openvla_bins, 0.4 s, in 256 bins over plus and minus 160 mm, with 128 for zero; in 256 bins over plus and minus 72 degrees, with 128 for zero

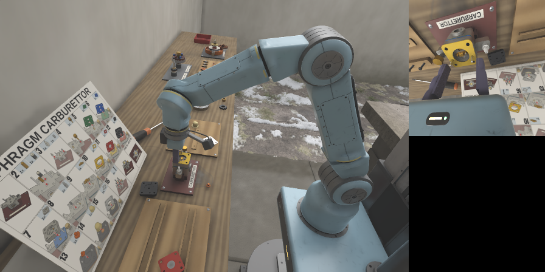R -83 65 699, -9 79 60, -12 59 -80, 52. Camera 579, 8 -79 -60

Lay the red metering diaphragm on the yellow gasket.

128 128 127 128 128 128 229
